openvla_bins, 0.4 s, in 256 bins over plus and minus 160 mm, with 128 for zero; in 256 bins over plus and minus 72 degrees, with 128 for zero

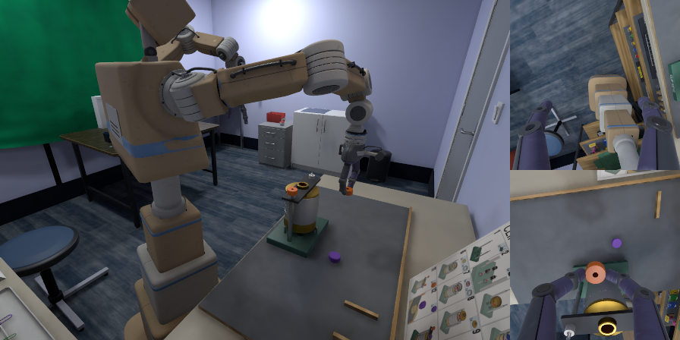R 288 56 793, 0 92 39, -66 29 -69, 26, tips 0 -21 146, 0 22 146. L -85 -241 1196, 0 92 39, 59 31 -74, 126, tips 0 75 146, 0 -74 147. Base. Camera 590, 0 -92 -38

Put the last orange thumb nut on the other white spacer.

117 83 135 128 102 117 23 128 128 128 128 128 128 128 128 128 128 128 128 255 128 128 128 128 128 128 128 128 128
